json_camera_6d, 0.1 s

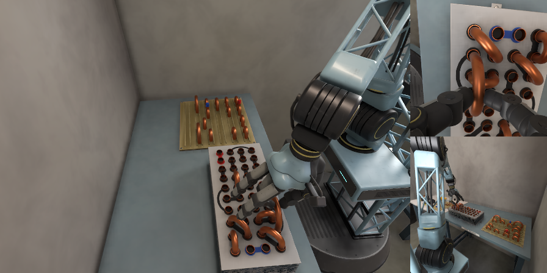R 179 161 593, -10 75 66, -99 -2 -13, 9, tips 0 -18 175, 30 96 176, 0 15 177, -30 99 175. Base. Camera 694, -5 -75 -66
{"arm": {"position": [0.179, 0.161, 0.593], "rotation": [0.085, 0.663, -0.744, -0.992, -0.017, -0.128], "gripper": 0.009, "thumb": [0.000, -0.018, 0.175], "index": [0.030, 0.096, 0.176], "middle": [0.000, 0.015, 0.177], "ring": [-0.030, 0.099, 0.175]}, "base": [0.000, 0.000, 0.000]}

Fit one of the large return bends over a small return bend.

{"arm": {"position": [0.180, 0.164, 0.597], "rotation": [0.085, 0.669, -0.738, -0.990, -0.029, -0.140], "gripper": 0.000, "thumb": [0.000, 0.007, 0.163], "index": [0.030, 0.096, 0.176], "middle": [0.000, -0.022, 0.156], "ring": [-0.030, 0.099, 0.174]}, "base": [0.000, 0.000, 0.000]}
